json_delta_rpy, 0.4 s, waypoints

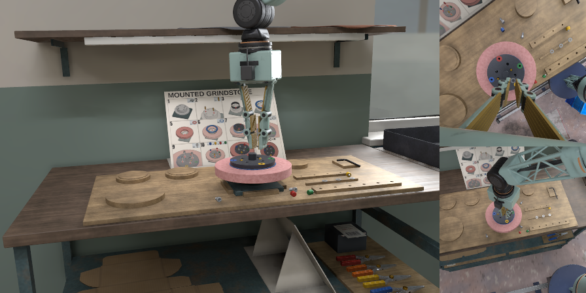R 551 505 156, 0 -2 -100, -67 -74 2, 15. Base. Camera -508 852 381, 95 -21 -21, -23 -97 -3

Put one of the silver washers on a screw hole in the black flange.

{"arm": {"position": {"x": 1.8, "y": 34.5, "z": -26.0}, "rotation": {"roll": 1.1, "pitch": -0.2, "yaw": 10.9}, "grip": 0.05}, "base": {"forward": -0.4, "left": -0.8, "turn_left": -0.1}}
